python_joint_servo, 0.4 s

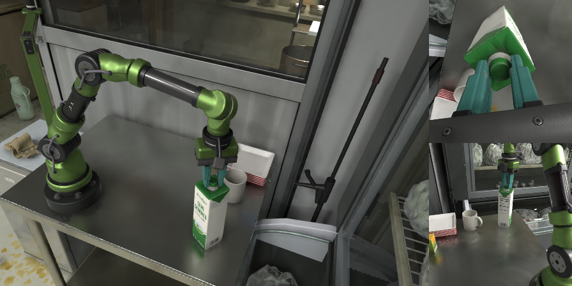R joints 36 27 -11 72 -25 98 -155, 348 -321 246, 1 0 -100, -98 20 -1, 26. Camera 84 -812 782, 37 71 -60, 91 -41 8
arm.servo_j([0.624, 0.465, -0.189, 1.255, -0.430, 1.714, -2.698])
arm.gripper.move(0.026)

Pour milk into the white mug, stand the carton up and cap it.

arm.servo_j([0.621, 0.464, -0.189, 1.256, -0.435, 1.715, -2.696])
arm.gripper.move(0.019)
